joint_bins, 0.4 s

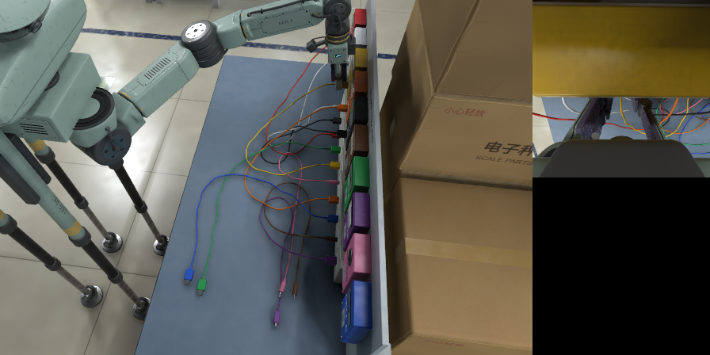R joints -60 102 77 54 -93 -98 4, 813 347 185, 17 0 -99, 1 -100 0, 28. Torso joints 617. Base. Camera 718 -568 975, -7 56 -82, 99 13 0

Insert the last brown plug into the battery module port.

126 129 126 131 127 126 128 60 128 128 128 128
